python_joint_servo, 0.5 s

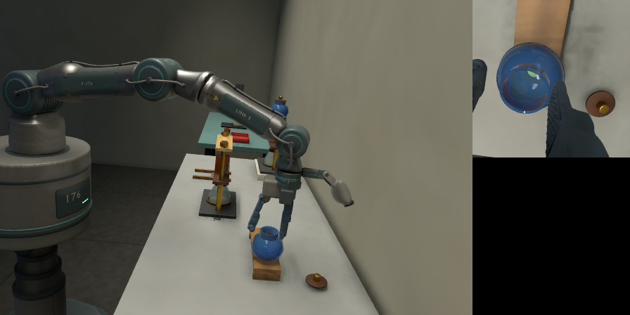R joints -1 73 39 0 68 81, 795 11 113, 0 0 -100, 98 18 0, 65. Torso joints 179. Base. Camera 886 -836 557, -25 92 -29, 95 29 10
arm.servo_j([-0.014, 1.266, 0.689, 0.001, 1.186, 1.408])
arm.gripper.move(0.065)
torso.move(0.179)
base.move(0.000, 0.000, 0.000)

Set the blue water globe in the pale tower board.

arm.servo_j([-0.015, 1.263, 0.705, 0.001, 1.173, 1.408])
